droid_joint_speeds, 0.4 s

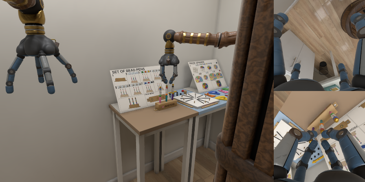R joints 46 33 -86 95 32 -97 35, 600 -118 991, 0 0 -100, 99 14 0, 23, tips 0 -21 179, 21 0 179, 0 21 179, -21 0 179. L joints 107 61 -106 114 57 -89 117, 420 572 1091, 0 0 -100, 26 -97 0, 195, tips 0 110 179, 110 0 179, 0 -110 179, -110 0 179. Torso joints 658. Base. Camera -261 470 1225, 89 -37 -28, -39 -92 -2

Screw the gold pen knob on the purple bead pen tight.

[0.10, 0.46, -0.45, 0.01, 0.43, 0.30, -1.79, 0.88, 0.000, 0.000, 0.000, 0.000, 0.000, 0.000, 0.000, 0.000, 0.000, 0.000, 0.000, 0.000, 0.00, 0.00, 0.00, 0.00, 0.00, 0.00, 0.00, 0.00, 0.000, 0.000, 0.000, 0.000, 0.000, 0.000, 0.000, 0.000, 0.000, 0.000, 0.000, 0.000, 0.001, 0.000, 0.000, 0.000]
